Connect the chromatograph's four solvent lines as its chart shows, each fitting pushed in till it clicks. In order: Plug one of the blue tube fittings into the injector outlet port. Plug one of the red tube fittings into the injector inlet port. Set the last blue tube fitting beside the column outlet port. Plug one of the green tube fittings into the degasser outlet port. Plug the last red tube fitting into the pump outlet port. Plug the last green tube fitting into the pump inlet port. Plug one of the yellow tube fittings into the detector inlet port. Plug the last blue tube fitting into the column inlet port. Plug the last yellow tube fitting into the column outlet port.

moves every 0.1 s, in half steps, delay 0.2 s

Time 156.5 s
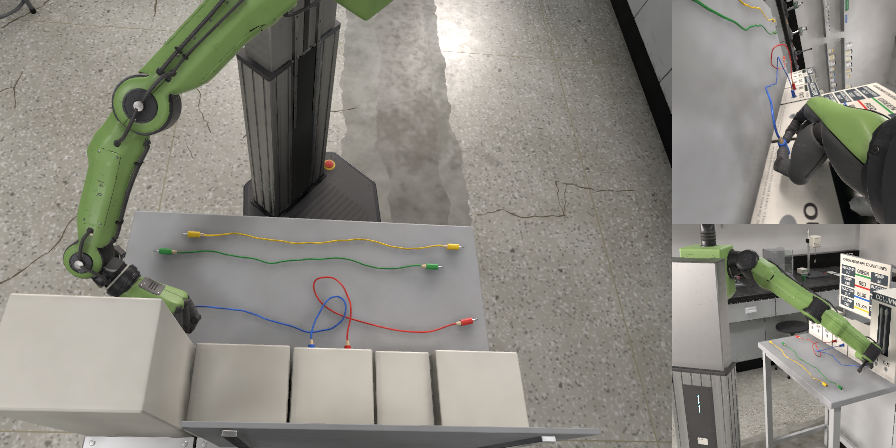C562 R448741315521574437598479507002t518534607i518557609m506545563r490543555e440663389

Rm500499501r500500501
R500500500
hold
hold
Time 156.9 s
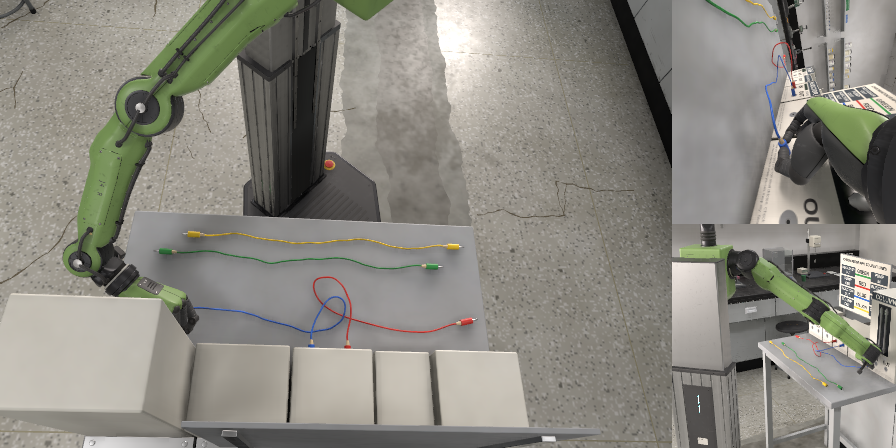C562 R447742314520573435598479507002t517534607i518557609m507545562r489544555e440664389

hold
hold
R498498500
hold
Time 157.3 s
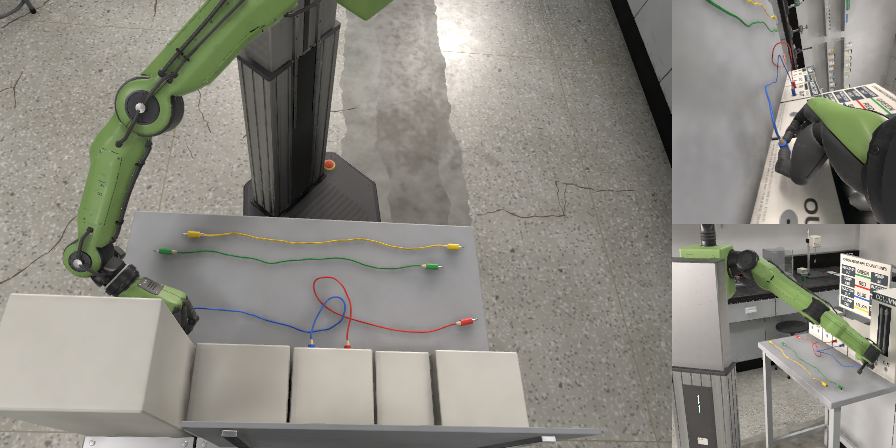C562 R447742314520573435598480507002t516534607i518557609m506545562r490544555e440664389

hold
hold
R497498496503500505500
R495496493506500511500
R493496493507500513500
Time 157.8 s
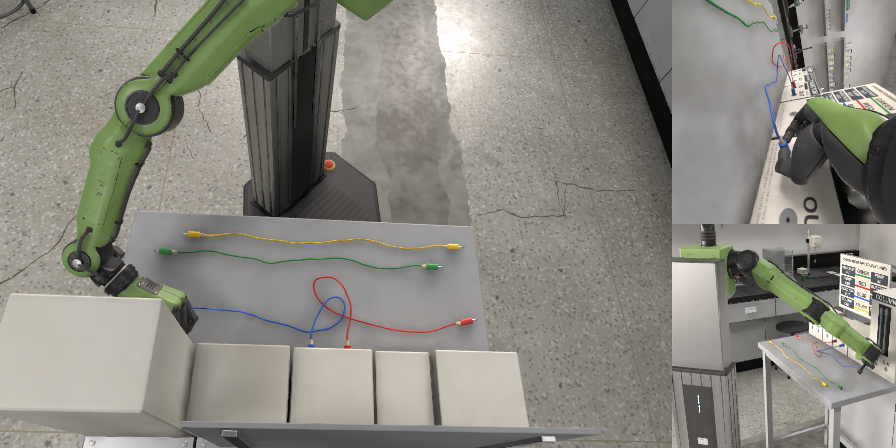C562 R447742314520573435598480507002t516534607i518557609m506545562r490544555e440664389

R496498493504500511500
R502500489502500510500
R506502489500500510500
R504502487500502510500
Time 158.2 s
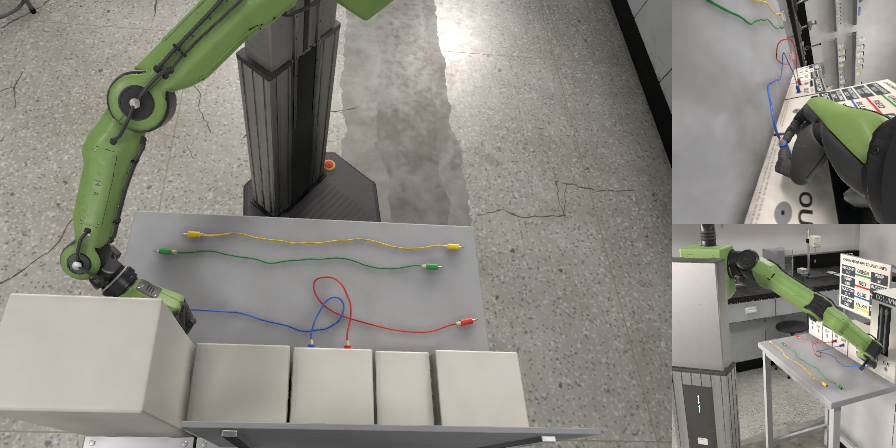C562 R446741313514577438599487506002t516534607i518557609m506545562r490544555e438660388

R502500489500502510500
R502500489500502508500t502516490i503484490r500499500
R502500487500502508500t503518488i504482488
R501500484500502510500t503521487i504480486
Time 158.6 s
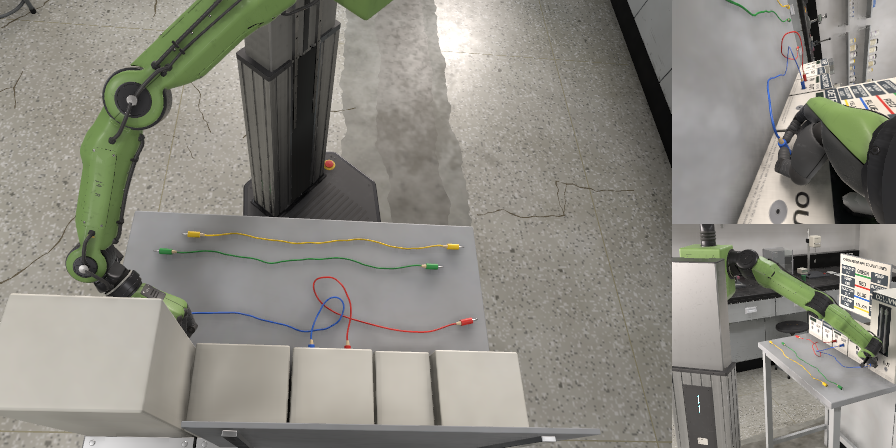C562 R446742311508578438600494505002t517534607i518557609m506545562r490544555e438657387

R501498484500502510500t503523485i504478483
Rt502525483i505476481
Rt502525482i506475480
hold
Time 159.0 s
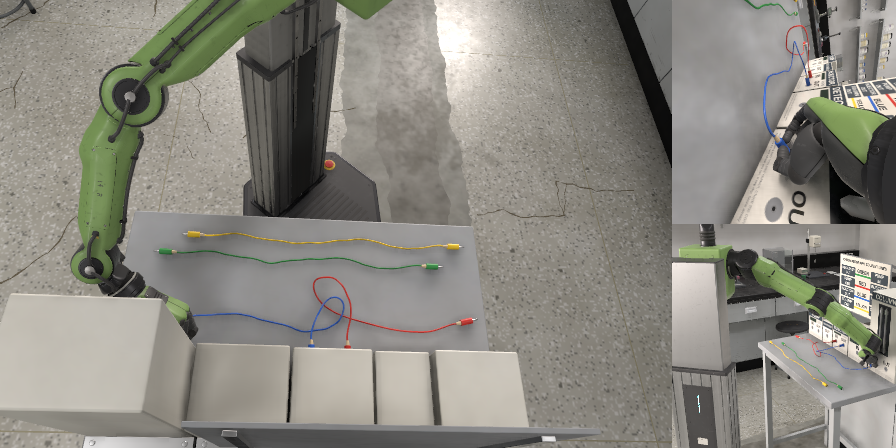C562 R446742309502578438600501504001t519535606i519557609m506545562r490543555e437655386

hold
hold
R499500496499500496500
R500500500500500492500
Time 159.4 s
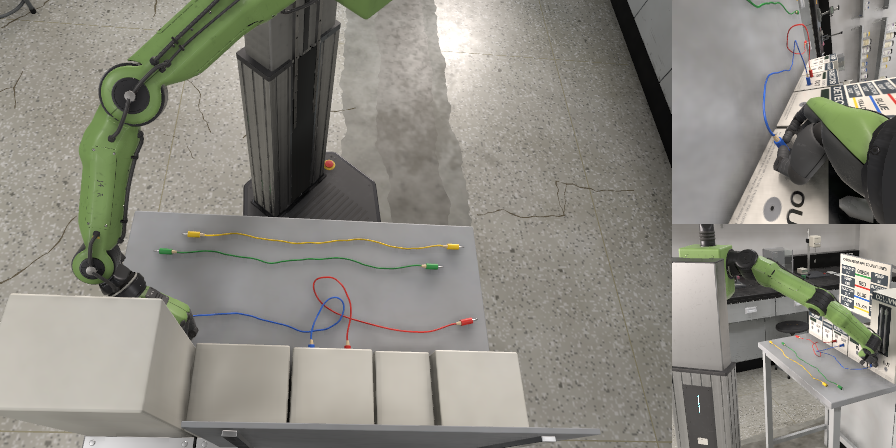C562 R446742309502578438600501504001t519535606i518557609m506545562r490543555e437655386

R500500508501500485500
R499500516500500482500t503523484i507474478
R494502524500502480500t503519489i506475479
R496500523500500480500t504518491i506477482
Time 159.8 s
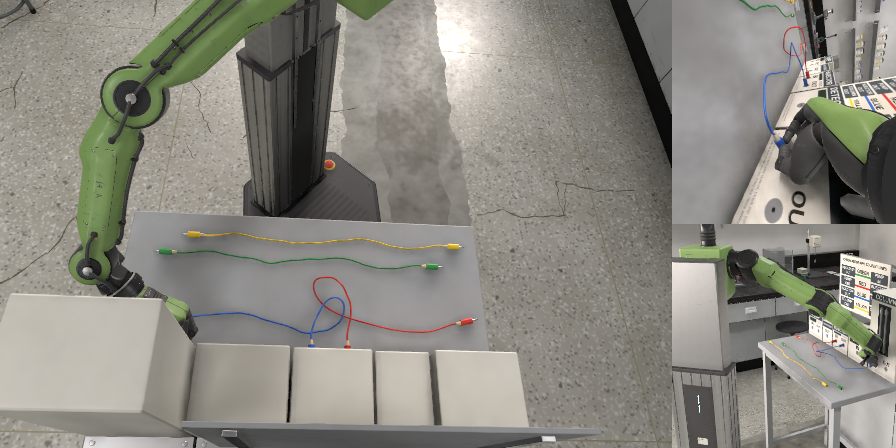C562 R447741310507578438600495505000t517541602i518555609m506545562r490543555e438656387

R500500518499500486500t504518490
Rt504519488i506477480
Rt504521486
hold
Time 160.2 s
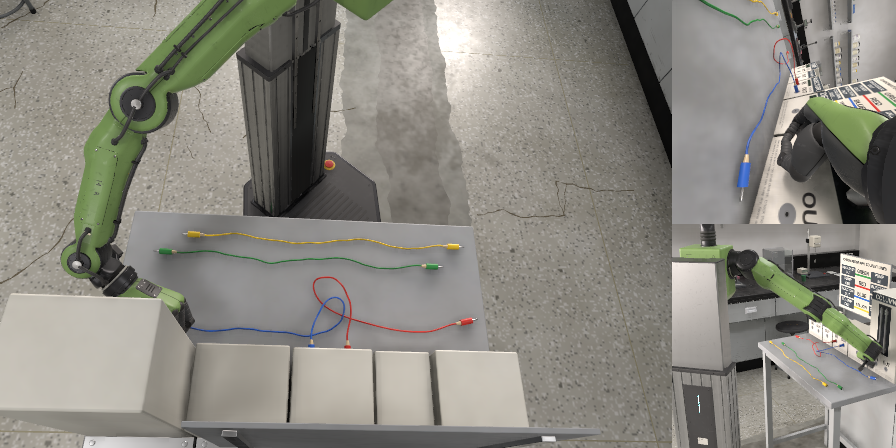C562 R446742314516577438598483504000t517542603i519552608m506545562r490543555e439662389

R499496504499500496500t503517489i504482484m500500502r500500502
R498492511500500490500t501501497i501499495m500497504r500499505
R498488519500500482500t500487502i498515500m500499509r500498508
R499482525501500475500t500484501i498519501m500499510r500499507
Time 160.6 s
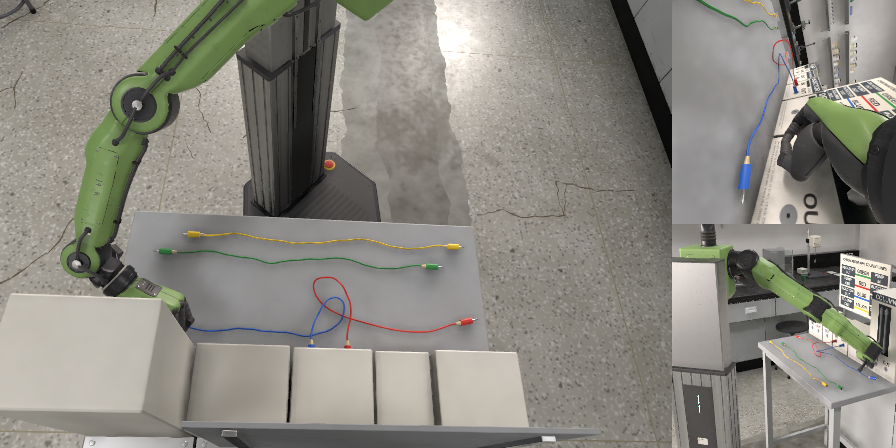C562 R446741314518577438598481504000t517542604i519550607m506545562r490543556e439662389

R500480529501500473500t500484504r500499505
R500478529499498474500i499507501r500499503
R501482526500500478500t500497501
R502484522500500482500i500499500
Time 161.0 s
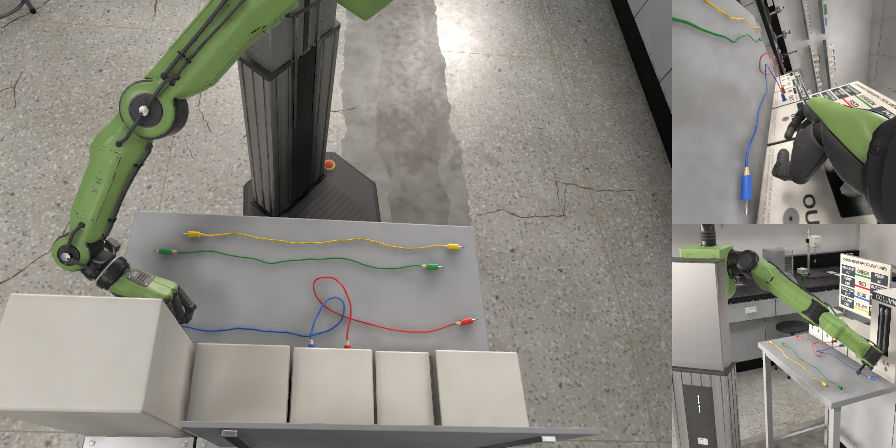C562 R446738319530573439594466505012t517528605i518568608m506543573r490541564e442667389

R503488516499500486500
R502492510500500492500t500501500
R501496506499500496500i500499500
R500496502500500498500
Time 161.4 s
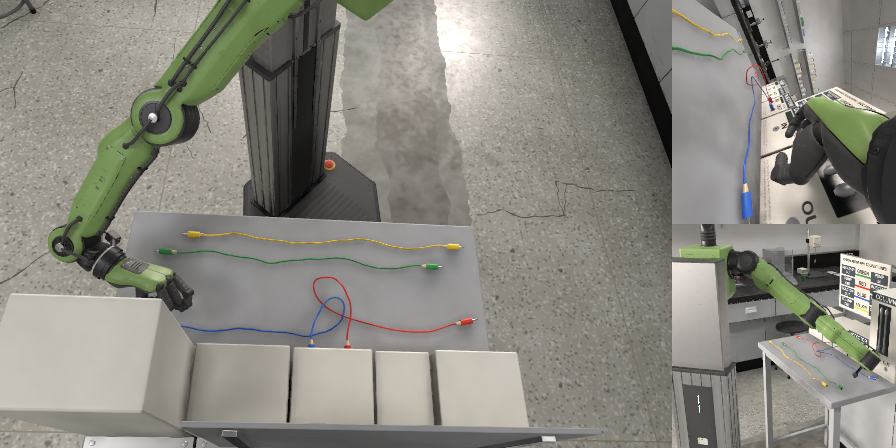C562 R446735324540568439588453505016t517525606i517568608m506543574r490540566e446671389

R500498502
hold
hold
hold
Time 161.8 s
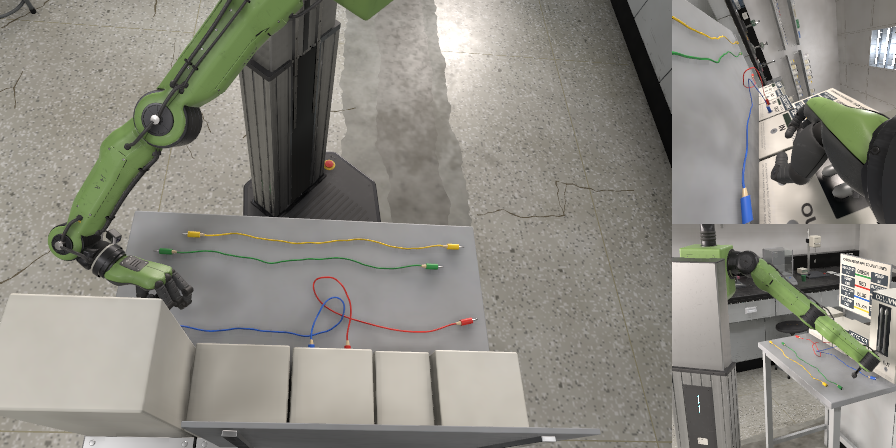C562 R446734324541567439587451505014t517526606i517568608m506543574r490540566e446671389

hold
R502500500
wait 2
R509506492505500503500
R520512486511498506500
R533516479520498510500
R542520477525498515500
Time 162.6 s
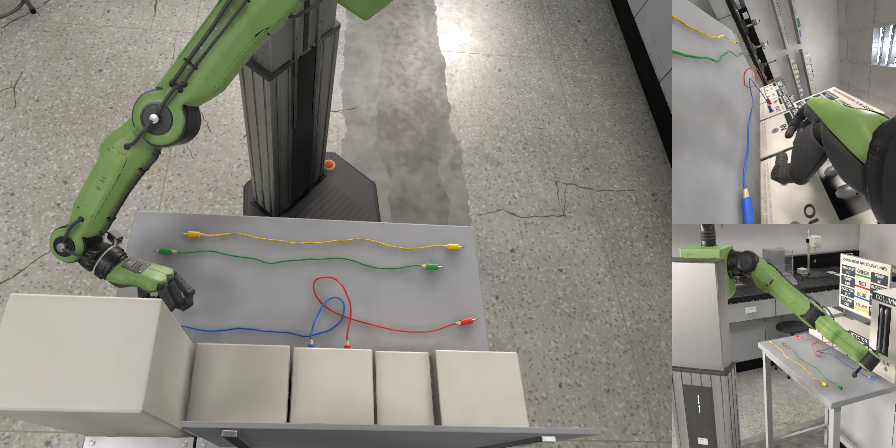C562 R448735323541569440588452504014t517526606i517567608m506543574r490540566e446671389

R555522477528500519500
R564520481529504521500
R569516488529506523500
R570512494529508523500
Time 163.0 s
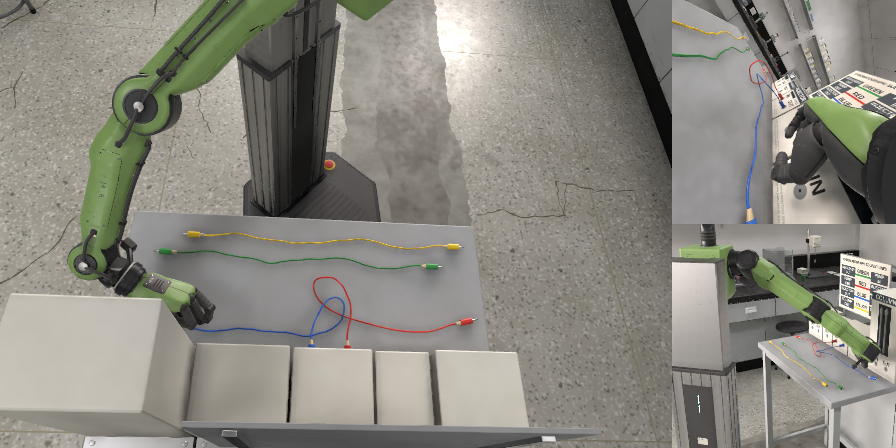C562 R457740319532583455593462496014t517526606i517567608m506543574r490540566e440663389

R571510498525514524500
R570510502521518524500
R562508506517522523500
R555506508513524522500
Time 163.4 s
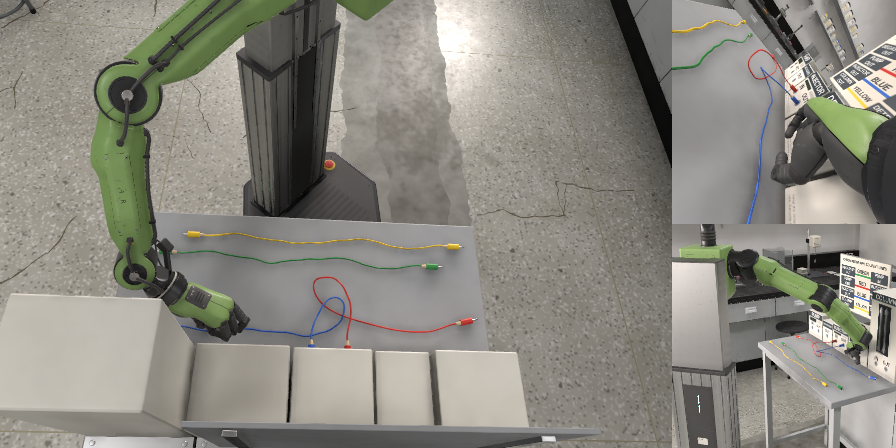C562 R471743319514594470597480483014t517526606i517567608m506543574r490540566e437651384

R544504506509528523500
R533502504504530522500
R523498502500532518500
R513496504497532517500
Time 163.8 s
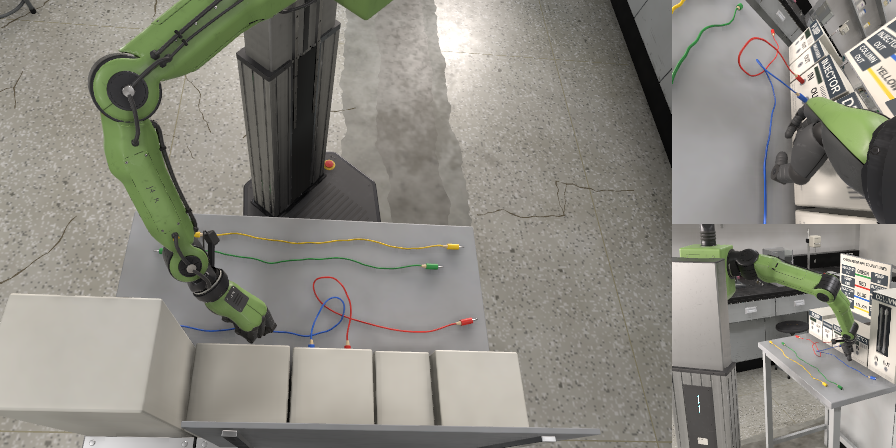C562 R481745321493597478593498464014t517526606i517567608m506543574r490540566e438642378

R502494508495534517500
R492496512495534515500
R485498515493534516500
R477498519493534514500
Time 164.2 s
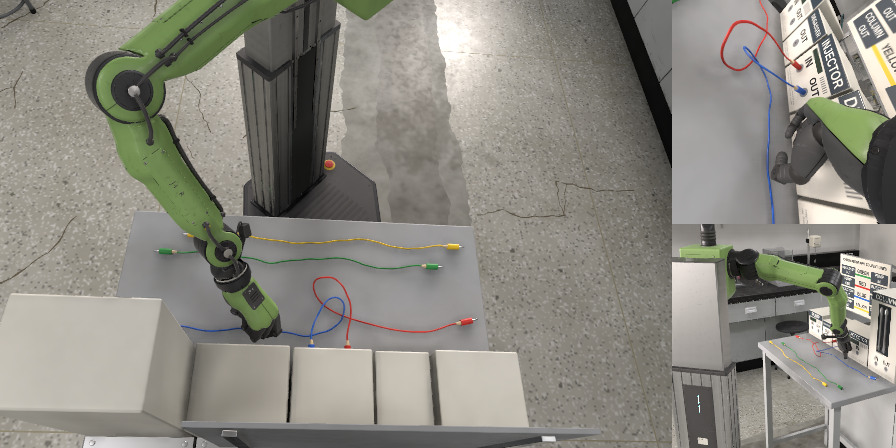C562 R482744322476595479582508443014t517526606i517567608m506543574r490540566e441637374

R470498524491534514500
R463500528491534514500
R456500533492534512500
R450500536492534512500
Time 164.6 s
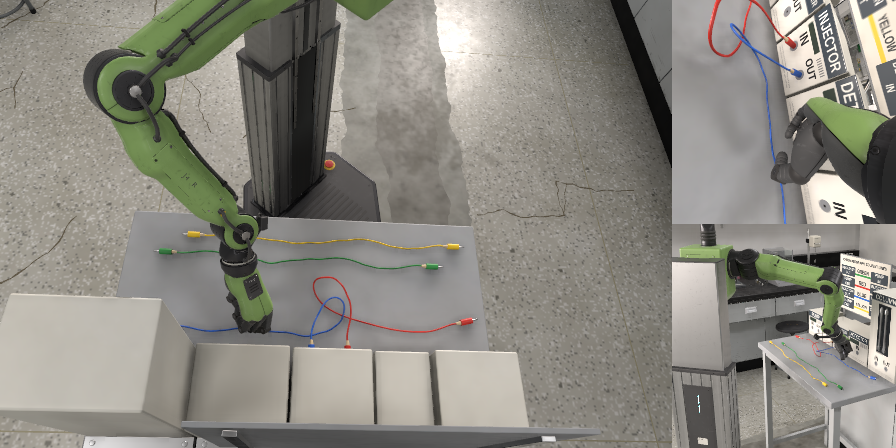C562 R476743326462591481564511424014t517526606i517567608m506543574r490540566e441636374

R447500539490534512500
R443500544490534512500
R440500547492534512500
R438502549492534512500
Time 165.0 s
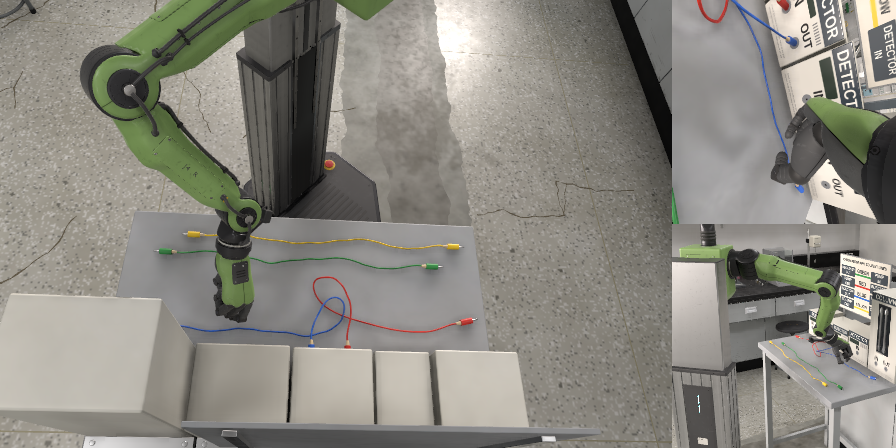C562 R466743334451586487542510410014t517526606i517567608m506543574r490540566e438638377

R436502549492536512500
R437502551492536512500
R435502554492534512500
R437502553492534512500
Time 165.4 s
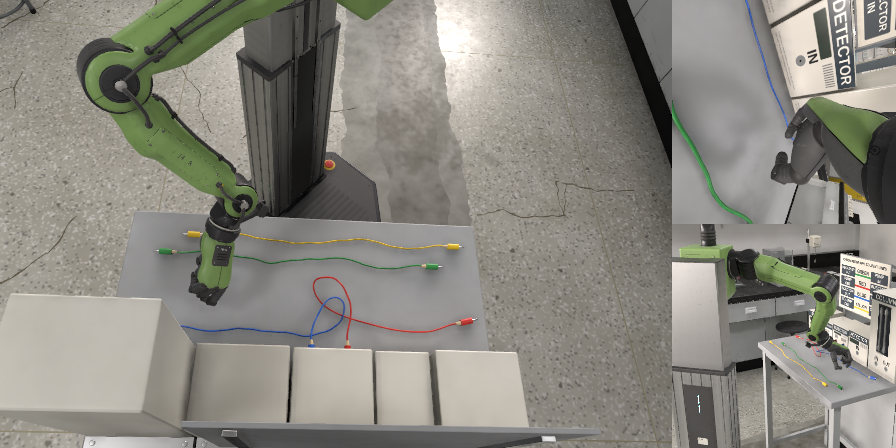C562 R452743344442581495518506402014t517526606i517567608m506543574r490540566e434641383

R441502550492534512500
R445502550492532510500
R452502544494526509500
R460500534494520509500
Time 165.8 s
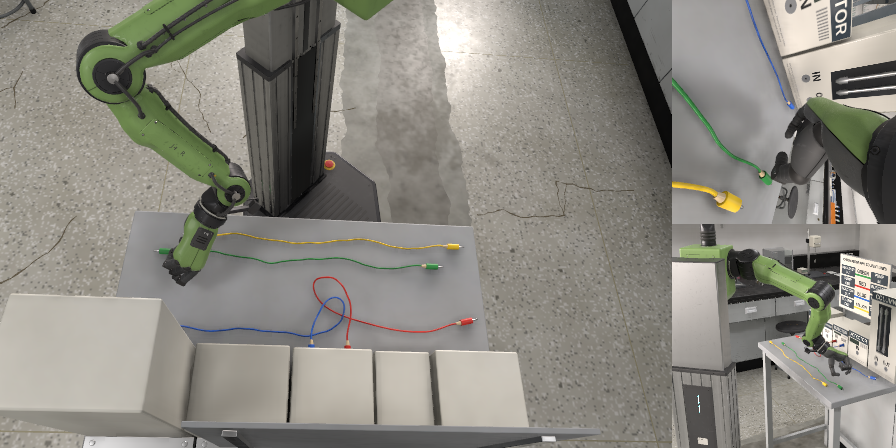C562 R439744355436577505493501400014t517526606i517567608m506543574r490540566e430646392

R472502524495516507500
R481502518497510505500
R490500510498506502500
R495500507
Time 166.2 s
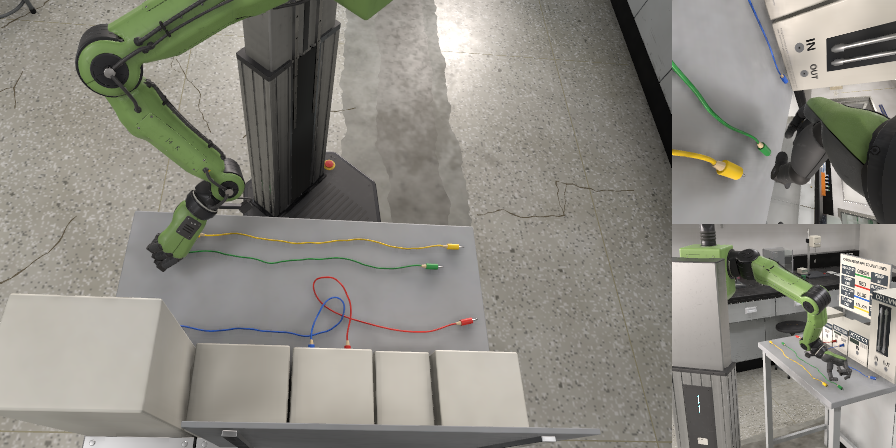C562 R431744362433573512479496402014t517526606i517567608m506543574r490540566e427649397

hold
hold
hold
R502508502502500498500
R502518502503500495500
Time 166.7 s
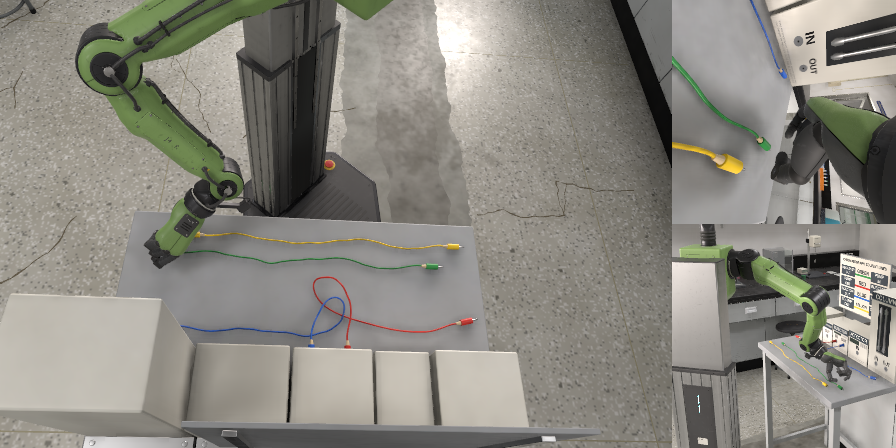C562 R430744363433573513477496403014t517526606i517567608m506543574r490540566e427649399

R502528502505502493500
R502532502505504493500
R504528501503506495500
R502522500500508500500
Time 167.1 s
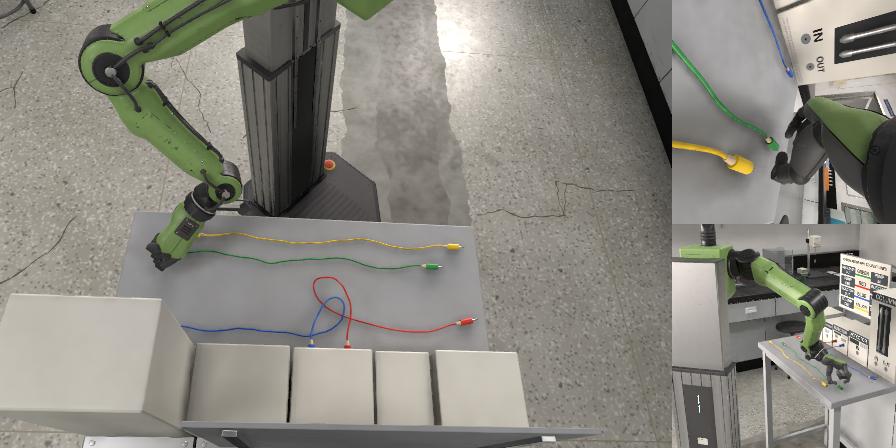C562 R431748364436575515476499403014t517526606i517567608m506543574r490540566e427652401

R502516500500508500500
R502512502500506500500
R500506502
hold
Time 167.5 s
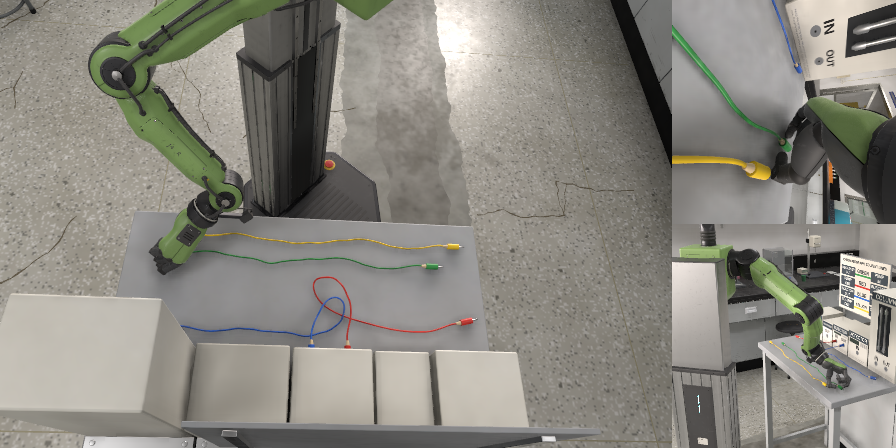C562 R431753364437576519471500404014t517526606i517567608m506543574r490540566e428658405

hold
R498500500t500503500i500496500
R498498500500498500500t501504500i501495500
hold
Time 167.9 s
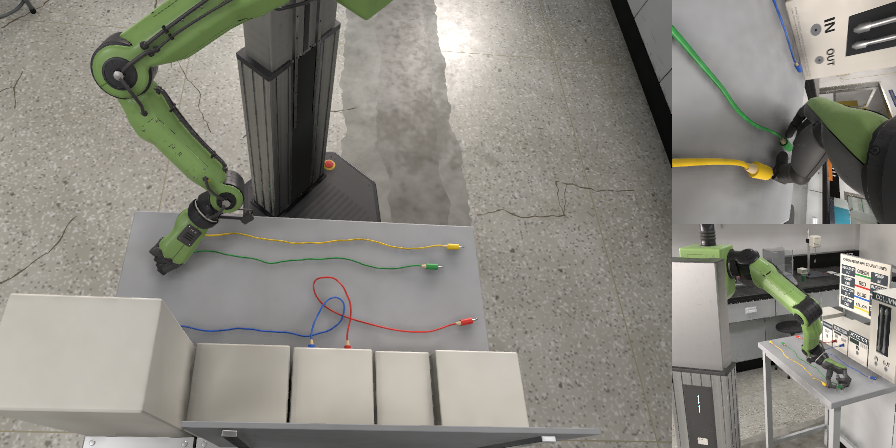C562 R431753364437575520470500405014t517526606i517568607m506543574r490540566e428659405

R500498500t500503500i500495500
Ri500495500
hold
Rt500502500i501495500
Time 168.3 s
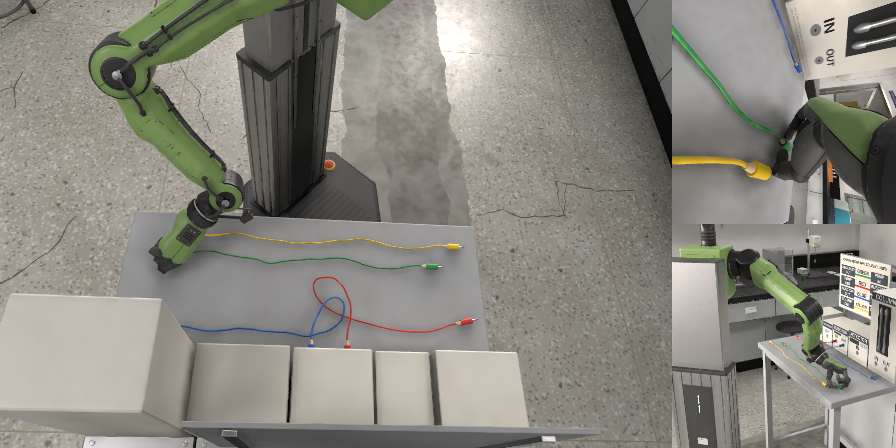C562 R431753364437576519471500404007t518531606i518562608m506543574r490540566e428659405

Rt500503500i500495500
R500500500t500503500
Rt501508496i501492495m500501499r500500499
Rt503517490i504484488m500500497r500500497
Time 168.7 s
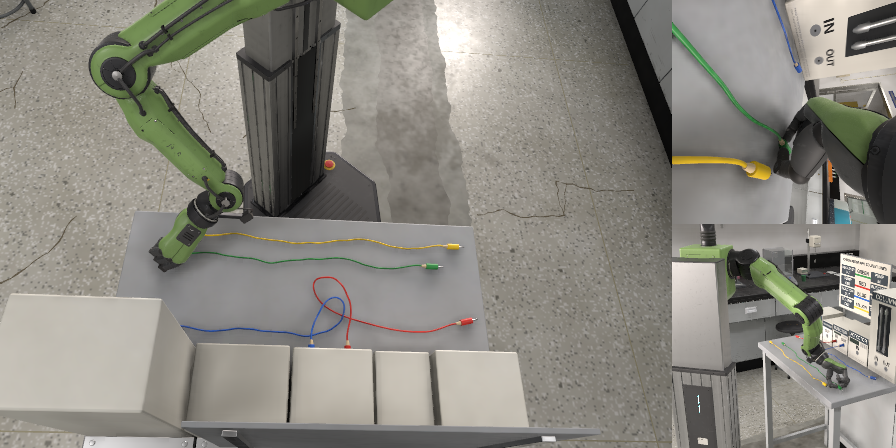C562 R431752364437575519471500404003t517533606i518558608m506543574r490540566e428659405

Rt504523485i506478482m500500497
Rt502519488i504481486m500500497r500500497
Rt502520488i505480486m500500497r500500497
R500500500t503523485i506477483m500500497
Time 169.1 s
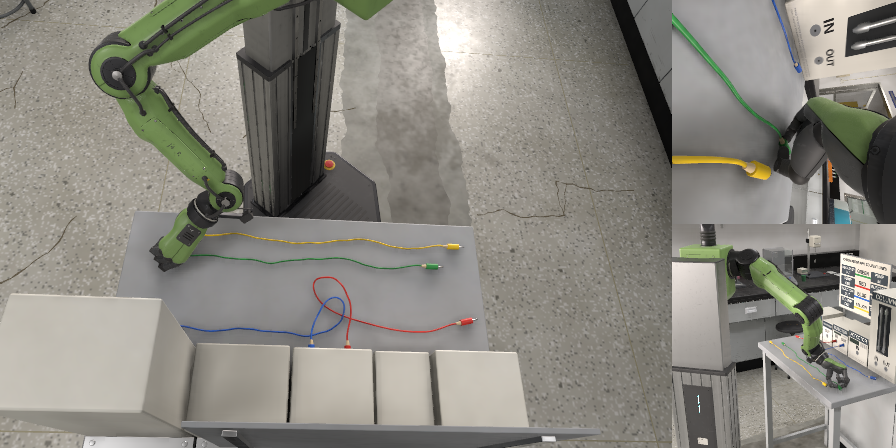C562 R431752364437575519471500404001t518534606i518558608m506543571r490540563e428659405

R500492498500496500500t503524484i506476481m500500497r500500497
R502482498500492500500m500500497r500501497
R513470495503486504500t502523485i505477482m500500497
R528462488504482507500t501519488i504480486m500500497r500501497
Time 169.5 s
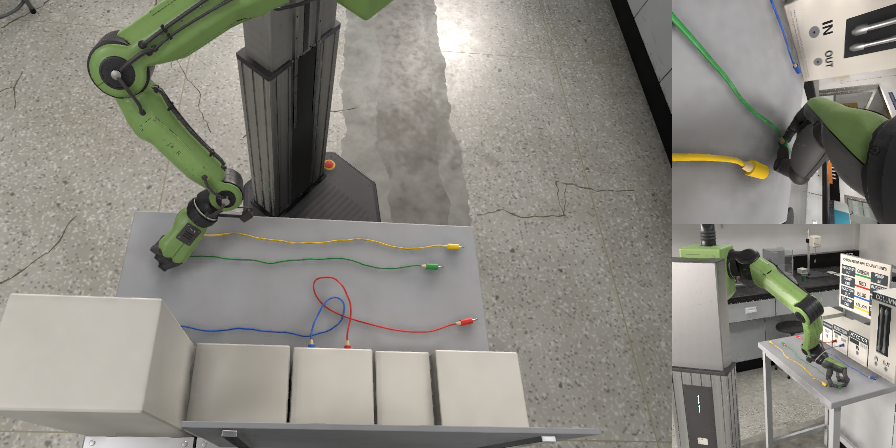C562 R431751364437575518473500404001t518535606i518558609m506543567r490540560e428658405

R551454478506476511500t500515491i503484489m500500497
R567450468509472515500t500511493i502487491r500501498
R579448464511470514500m500501498
R582450461511470514500m500502499r500502499
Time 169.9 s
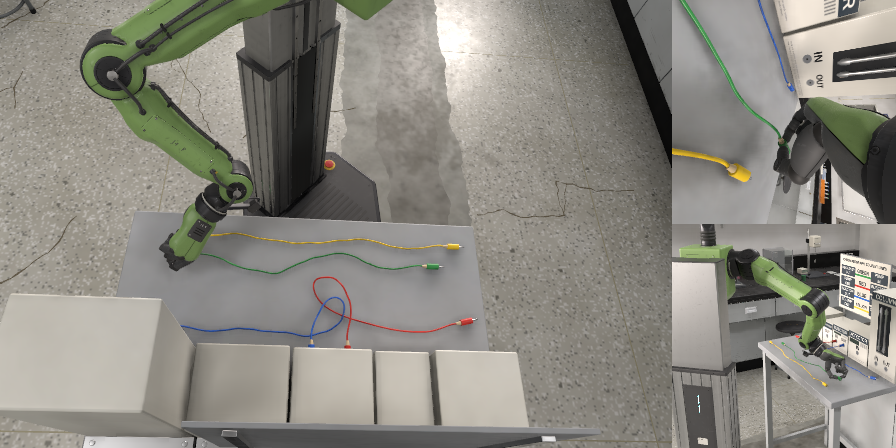C562 R438743360431571511487502401001t518535606i520557609m506543563r490542556e428652398

R582454461513468512500
R582462459514468511500t501511495
R580468460514466509500
R580472462516466507500
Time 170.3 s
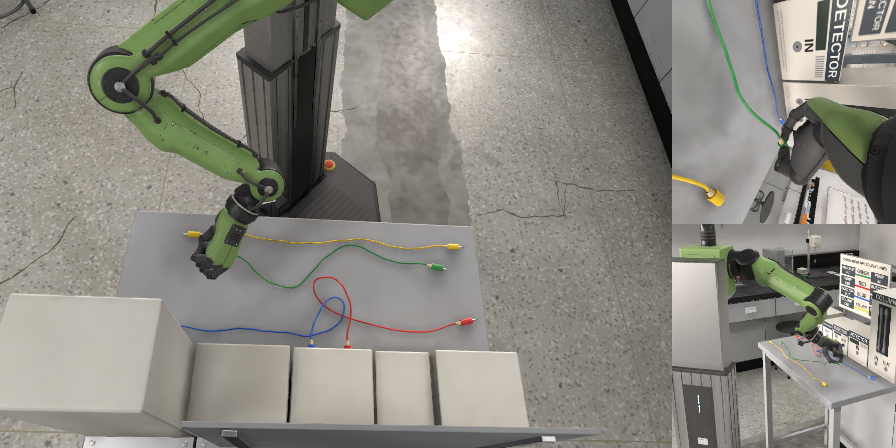C562 R455733352423564500509511401001t517535605i522557609m506545562r490544555e432653392

R579476464515466505500t502512494i499486490r500500501
R577480464513468506500m500500501
R575484465513468506500t503514492i500484488
R577488464513466506500t502512494i501486491
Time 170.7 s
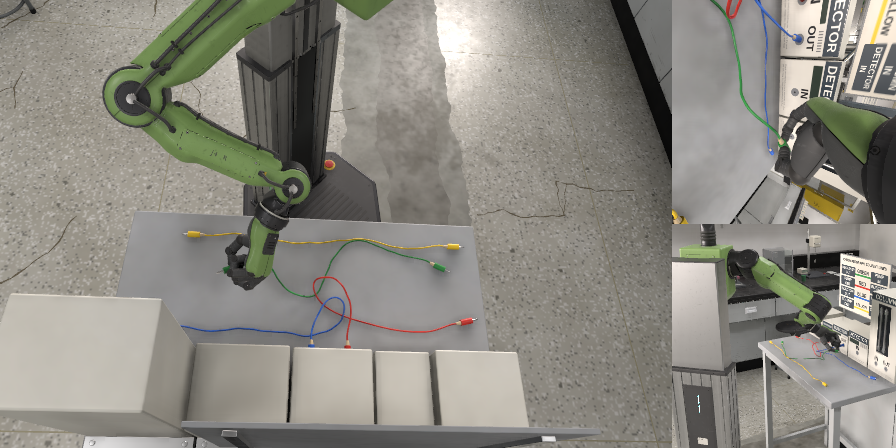C562 R472727343421561488531523408002t517535606i521557609m506545562r490544555e437660390

R577492466513466506500t503515492i503484489
R577494466513466506500t503518490i503482487
R577498468513464506500t503520488i503480484
R580500470511464504500t503523485i506478483
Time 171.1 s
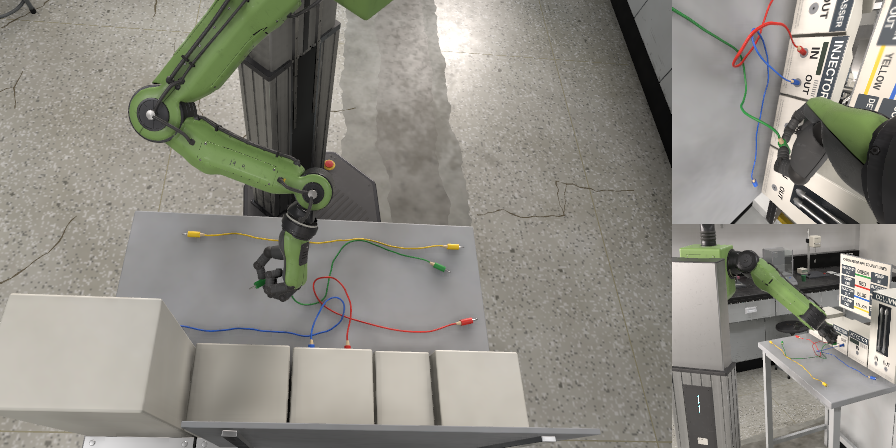C562 R488725336423559476550533420002t518534606i519557609m506545563r490544556e444671391

R580502472511466504500t503525483i506477481
R580504472511466506500
R582508472512466508500
R584510473509464506500t502525482
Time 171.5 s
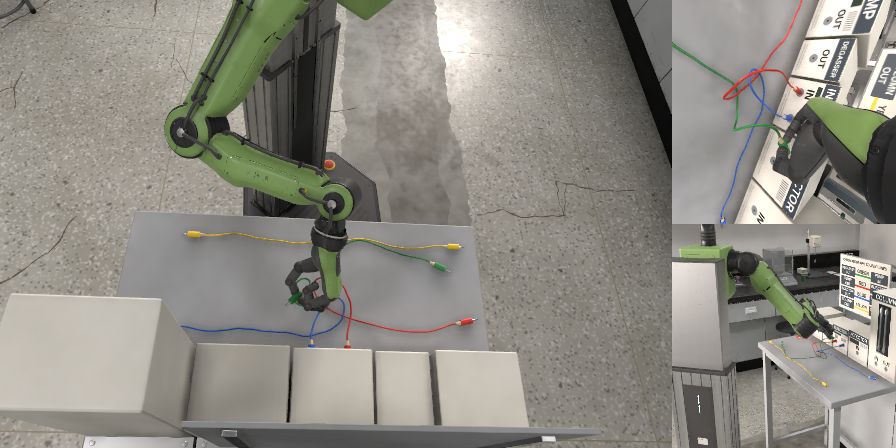C562 R505725329428559463567542438002t519534607i518557608m506545563r490544556e456683393

R583514475509464506500
R583518475510466508500
R585524477510466508500
R586528479510466508500
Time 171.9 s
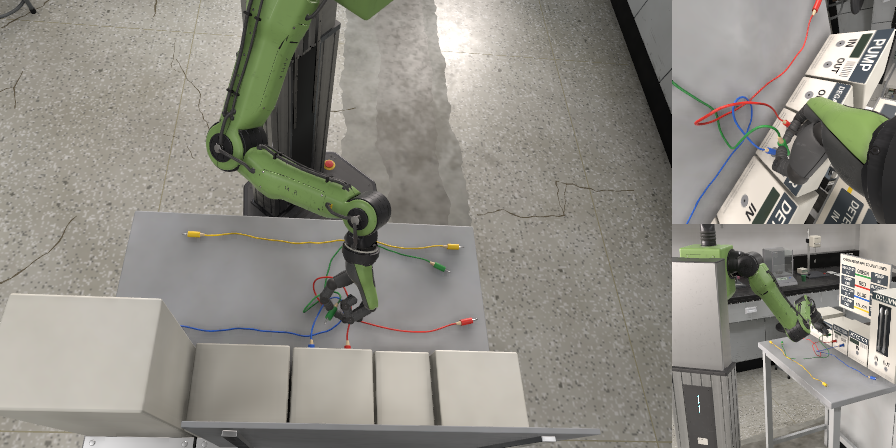C562 R522727323436559451577550460002t520534607i518557608m506545563r490544556e472692394

R582534482509466506500
R576538483507468507500
R565540487507472507500
R553536491507478505500
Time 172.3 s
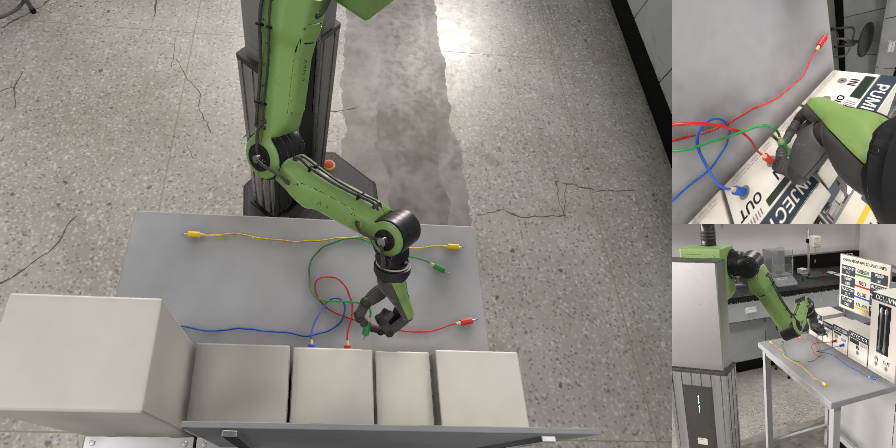C562 R540734318446560441581557483002t520534607i518557608m506545563r490544556e490697394

R542528494505484503500
R530520496502488502500
R518512498502492502500t500522485i505480484m500500499r500500499
R508506500t499518488i504483488m500500498r500500498
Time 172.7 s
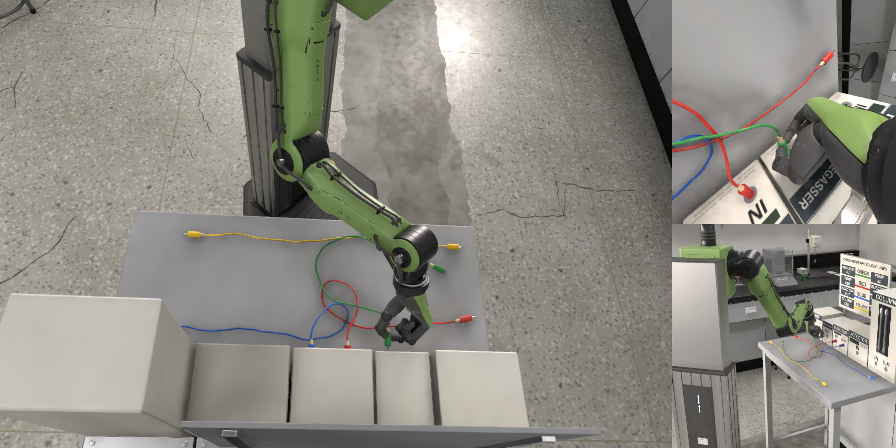C562 R550740315453560436580560498002t520534607i518557608m506545563r490544556e502698394

R504502501t498513491i503487491
Rt498512492i503488492
Rm500500501r500500501
hold
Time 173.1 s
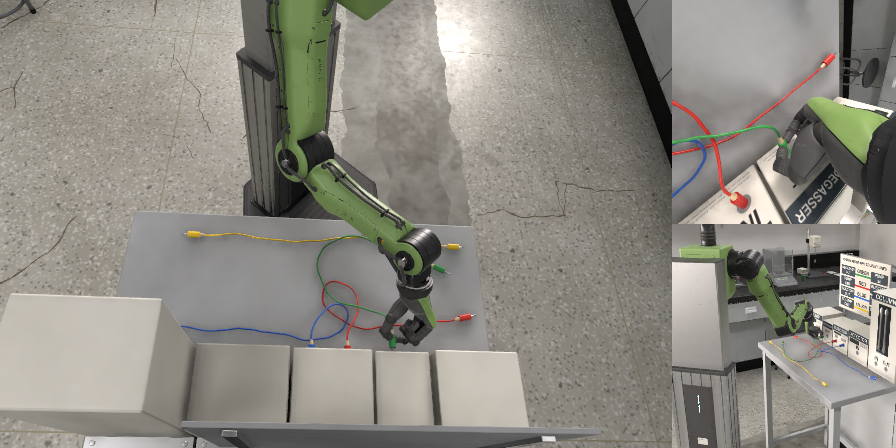C562 R552742315454560435579561500002t519534607i518557608m506545561r490544554e504698394

hold
R501498496505498507500
R500498492511498514500
R502496489513498516500
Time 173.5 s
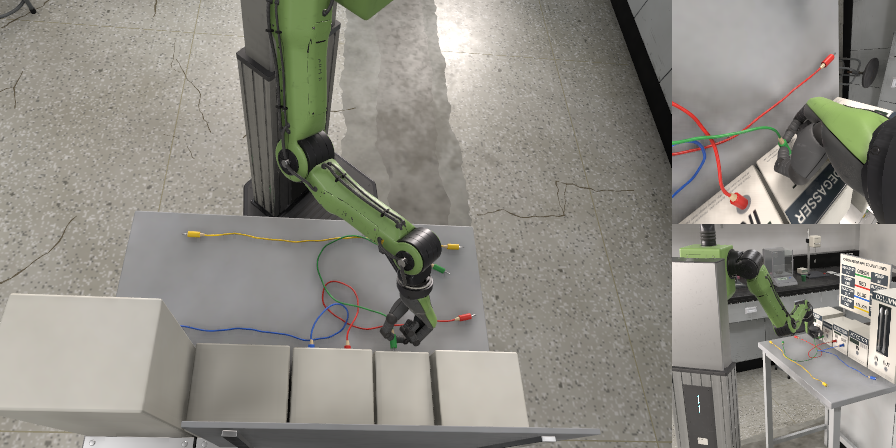C562 R552742315454560435579561500002t517534606i518557609m506545562r490544555e504698394

R502498491511498512500
R502500489
R500504488
R500502488
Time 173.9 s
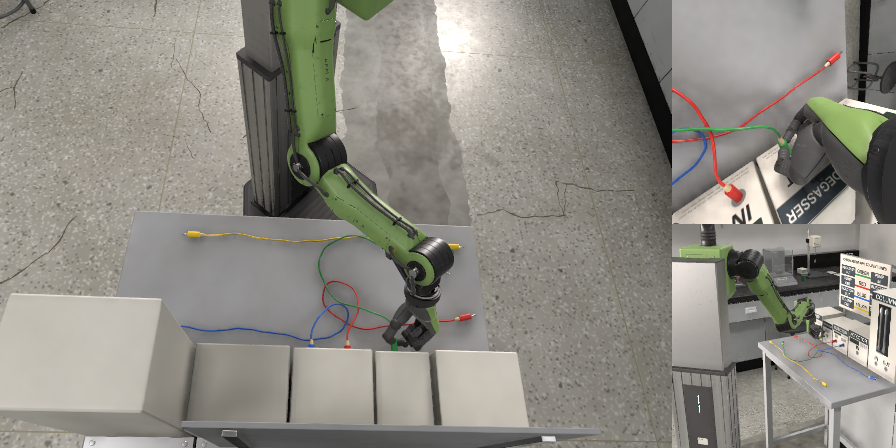C562 R552741313449561439573568507002t517534606i518557609m506545562r490544555e510695390

R500500490t501511494
R500498490t500514493i503485490
Rt501516491i504483488
Rt501519489i504481486
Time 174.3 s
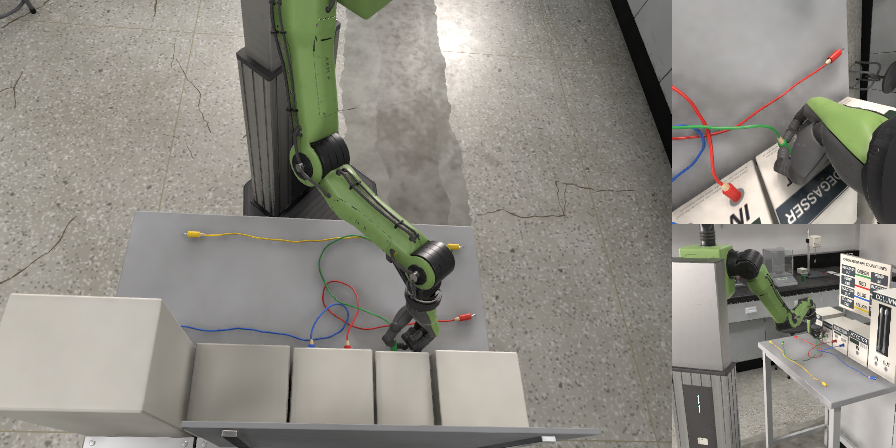C562 R552742312448561439573568507002t518534606i519557608m506545562r490544555e511694389

Rt502521487i505479484
Rt502524484i505477482
Rt502525483i505476481
hold
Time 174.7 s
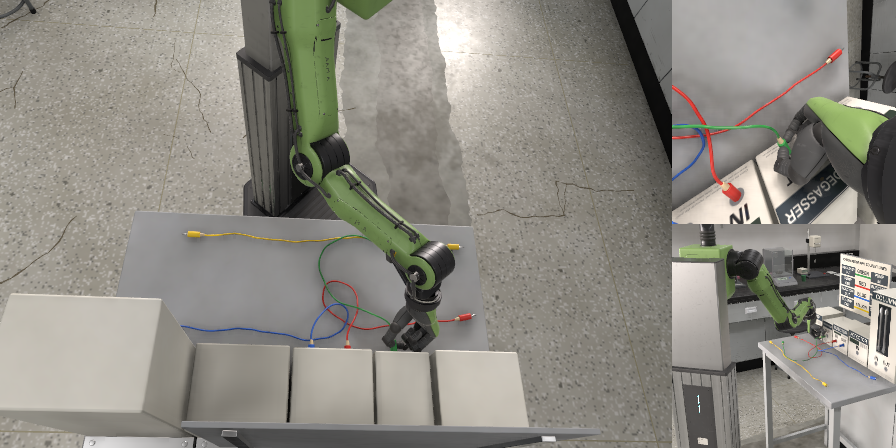C562 R552742312448561439573569507002t518534606i518557608m506545562r490544555e511694389

R501500494
R502500498
R501500506
R501500514
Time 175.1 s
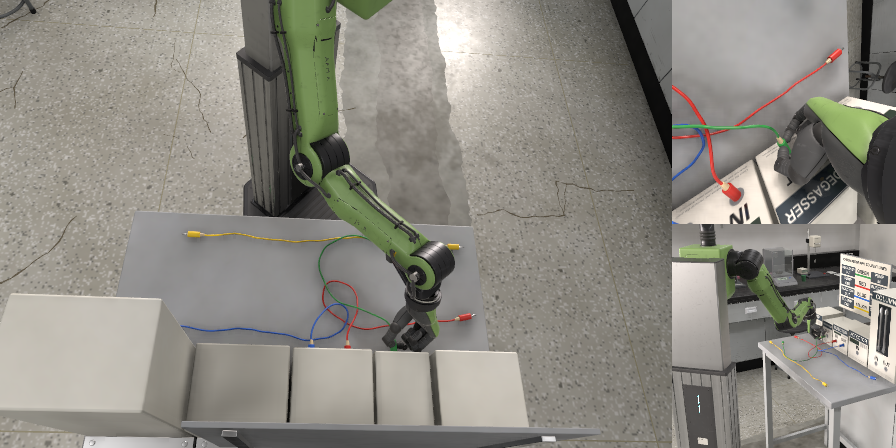C562 R552742312449561439573568507002t518535606i519557608m506545562r490544555e511694389

R500500520t503522486i505478482
R498498523500500498500t503518489i504480485m500500499r500500499
R500500520t502513492i503484488
R500500512t502510495i503487491
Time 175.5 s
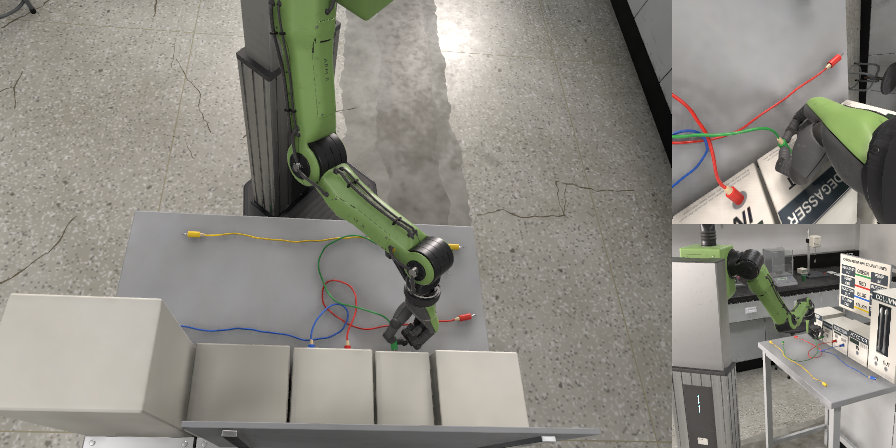C562 R552742315449561439573568507001t516535606i519557609m506545562r490544555e510695391

R501500506
Rt502511494m500500501r500500501
R500500502500502500500
hold
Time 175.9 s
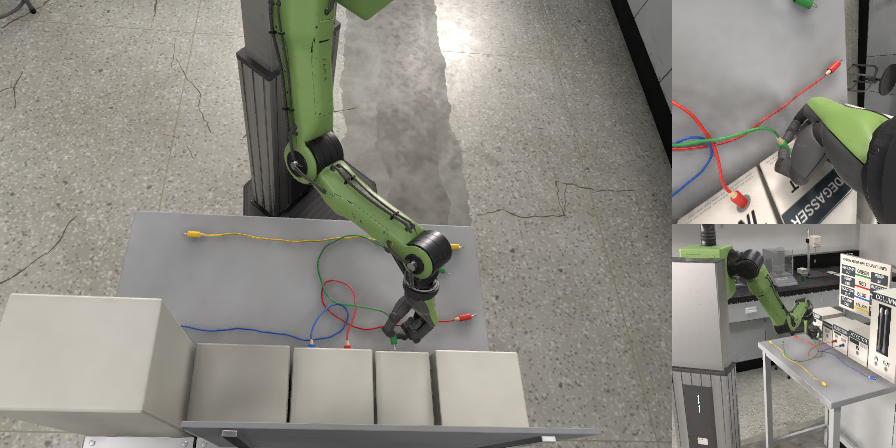C562 R552742317450562439574567507002t517534606i518557609m506545561r490544554e509696392

R500500500500500500500
R500500500
hold
R499498496502504502500
R499496486507510503500
R498494482507512505500
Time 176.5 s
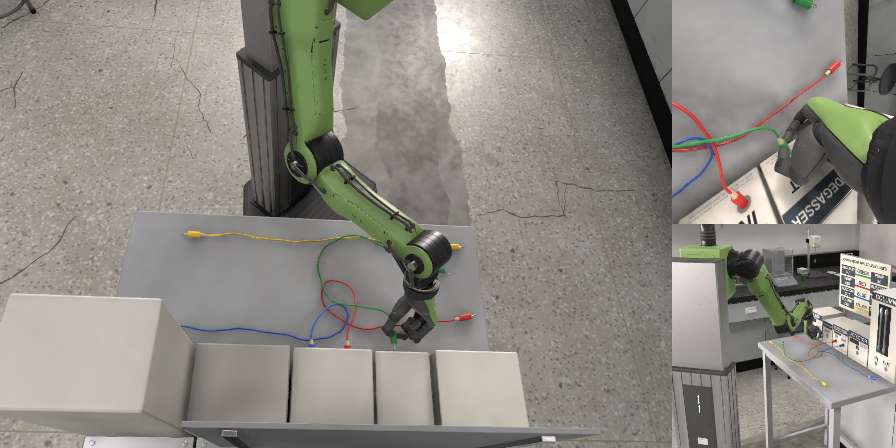C562 R552742317450562439574567507002t517534606i518557609m506545562r490544555e509696392

R499496484507510505500
R499500486505506503500
R501502485
R502502487
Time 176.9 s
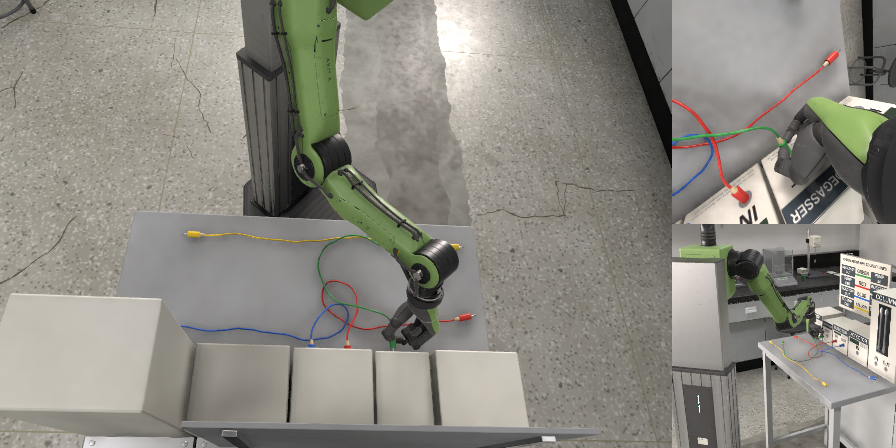C562 R551741314443563447572569505002t517534607i518557609m506545562r490544555e513693388

R500502490
R500500492
hold
hold
